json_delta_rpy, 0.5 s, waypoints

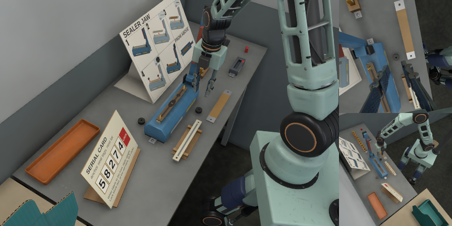R 238 -359 124, -1 -1 -100, -91 42 0, 34. Base. Camera 359 462 841, -1 -69 -72, -99 -7 8

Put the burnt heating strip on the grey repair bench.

{"arm": {"position": {"x": 103.1, "y": 49.2, "z": 4.2}, "rotation": {"roll": 0.2, "pitch": -0.2, "yaw": 0.0}, "grip": 0.24}, "base": {"forward": -0.1, "left": 0.3, "turn_left": 0.0}}
